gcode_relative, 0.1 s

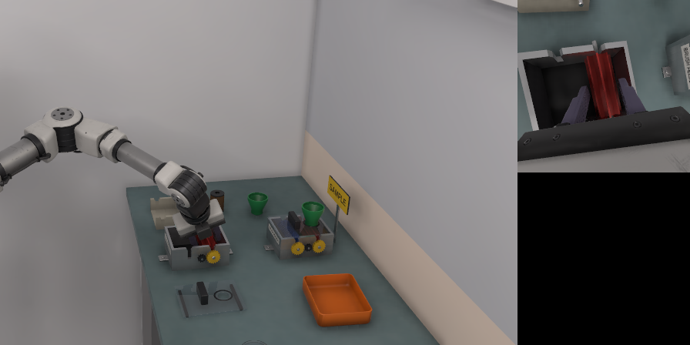R 805 156 48, 24 47 -85, 93 13 33, 48. Base. Camera 690 -1230 856, 15 90 -41, 99 -14 6

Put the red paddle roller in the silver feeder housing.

G91 G1 X-3.3 Y-5.7 Z12.4 A0.0 B0.0 C0.0 S54.7
